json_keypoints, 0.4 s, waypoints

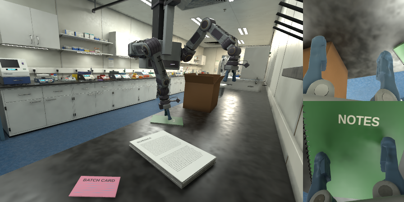R 277 -61 38, 7 24 -97, 97 -26 1, 72. L 409 314 293, 0 0 -100, 0 -100 0, 72. Base. Camera 1071 -562 356, -88 42 -23, 42 91 4
{"right": {"points": [269.4, -89.2, 154.1, 233.0, -49.1, 37.5, 321.9, -72.7, 38.0]}, "left": {"points": [408.9, 314.4, 413.4, 408.9, 268.4, 293.4, 408.9, 360.4, 293.4]}, "base": [0.0, 0.0, 0.000]}

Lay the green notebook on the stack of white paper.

{"right": {"points": [269.6, -89.4, 142.2, 233.4, -49.4, 25.6, 322.3, -73.0, 26.1]}, "base": [0.0, 0.1, 0.000]}
